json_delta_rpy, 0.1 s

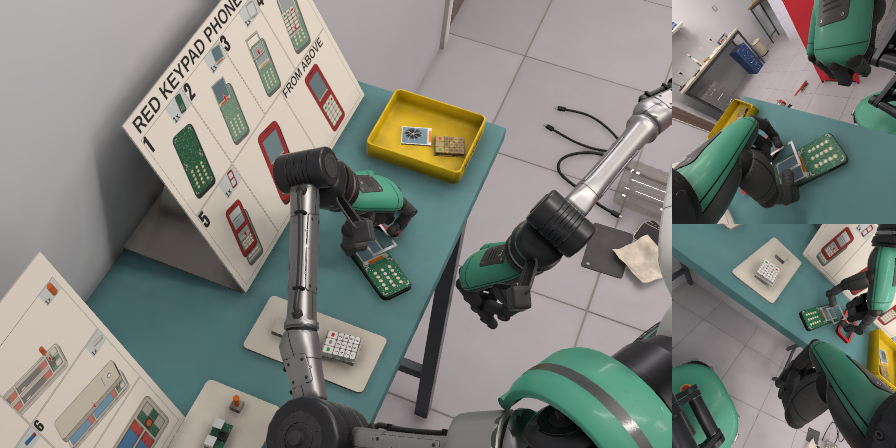R 314 48 11, -25 -13 -96, 86 44 -28, 0, tips 21 44 80, 17 48 125, 6 44 74, -10 40 66, -22 38 60. L 503 98 22, -1 0 -100, 8 100 0, 21, tips 17 -22 107, 17 -71 108, 6 -45 62, -10 -42 56, -22 -42 51. Base. Camera -149 690 1164, 49 -39 -78, -60 -80 2

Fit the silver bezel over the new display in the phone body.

{"left": {"position": {"x": 0.6, "y": 2.6, "z": -2.1}, "rotation": {"roll": -0.1, "pitch": 0.0, "yaw": -0.4}, "grip": 0.06}}
